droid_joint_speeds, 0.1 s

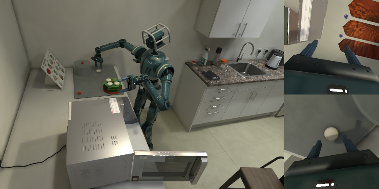R joints 72 92 -87 82 93 -76 -38, 338 -613 973, -1 0 -100, 47 -89 0, 68. L joints 42 44 -12 125 23 -70 122, 560 291 1309, 100 -2 -9, 9 -2 100, 88. Torso joints 485. Base. Camera 1120 1242 2056, -51 -63 -59, -82 56 11

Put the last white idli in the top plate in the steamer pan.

[-0.25, -0.18, -0.16, -0.17, 0.07, 0.41, -0.01, 0.38, -0.01, 0.00, 0.00, 0.00, 0.00, 0.00, 0.00, 0.20, 0.001, 0.000, 0.000, 0.00]
